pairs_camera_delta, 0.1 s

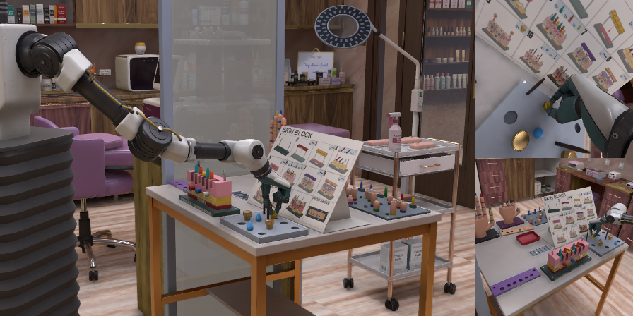R 115 161 2024, 0 98 19, 84 -10 54, 1, tips 15 35 124, 16 57 126, 7 43 70, -10 40 62, -21 39 56. Base. Camera 588, 0 -98 -19

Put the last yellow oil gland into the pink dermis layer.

position x=-2 y=-26 z=-5 rotation rx=+0.0 ry=+0.0 rz=-0.1 grip=-1 thumb thumb_x=+1 thumb_y=+8 thumb_z=-2 index index_x=+1 index_y=-7 index_z=-2 middle middle_x=+0 middle_y=+0 middle_z=-3 ring ring_x=+0 ring_y=+0 ring_z=-3 little little_x=+0 little_y=+1 little_z=-2 | base forward=+0 left=+0 turn_left=+0.0
